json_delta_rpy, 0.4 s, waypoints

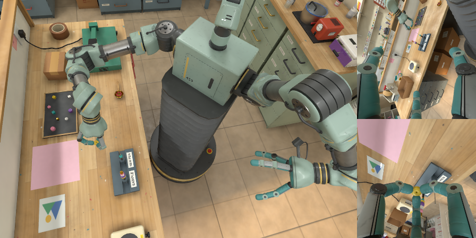R 533 -189 182, 24 11 -97, -72 69 -10, 16, tips 0 -16 132, 15 8 132, -13 8 132. L 329 351 382, 38 -79 -49, -89 -18 -41, 142, tips 0 82 147, 71 -41 147, -71 -41 147. Base. Camera 660 190 1037, -44 -19 -88, -57 81 11

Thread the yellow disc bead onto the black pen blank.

{"right": {"position": {"x": -31.9, "y": 82.9, "z": -2.1}, "rotation": {"roll": -6.5, "pitch": 13.4, "yaw": 4.3}, "grip": 0.01, "thumb": {"thumb_x": 0.0, "thumb_y": 1.9, "thumb_z": -0.9}, "index": {"index_x": -3.5, "index_y": -1.7, "index_z": -1.8}, "middle": {"middle_x": 2.4, "middle_y": -1.6, "middle_z": -1.2}}, "left": {"position": {"x": 0.2, "y": 2.2, "z": -0.8}, "rotation": {"roll": -0.1, "pitch": -0.1, "yaw": 0.0}}}
